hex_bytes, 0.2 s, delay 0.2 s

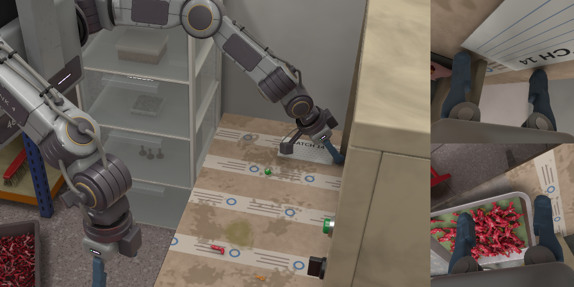R -145 745 621, 0 100 0, 42 0 91, 72. L 282 919 1136, 56 82 12, -22 0 98, 72. Base. Camera 936, 1 63 78, 100 -1 0

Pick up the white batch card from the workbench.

80080080080080080000082E80E7E7800800800000800800800
